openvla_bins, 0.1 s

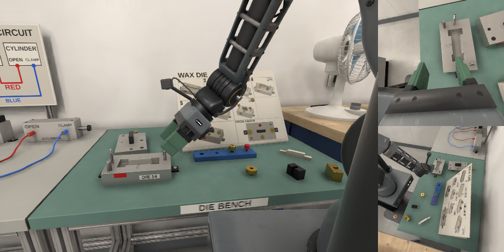R -50 38 447, -72 69 8, -17 -29 94, 59. Base. Camera 276, -1 -95 -30

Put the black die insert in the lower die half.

147 129 129 128 127 127 166 128 128 128
